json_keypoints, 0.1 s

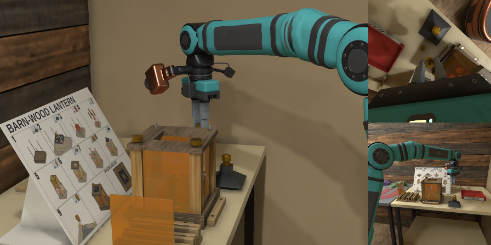R 684 -404 173, -1 1 -100, -84 54 1, 23. Camera 160 847 518, 40 -88 -24, -91 -41 -2
{"arm": {"points": [685.4, -404.9, 293.2, 702.4, -415.2, 173.0, 666.1, -392.2, 173.5]}}

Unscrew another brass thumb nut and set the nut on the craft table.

{"arm": {"points": [706.6, -437.2, 244.5, 713.4, -451.7, 124.5, 698.6, -422.2, 124.6]}}
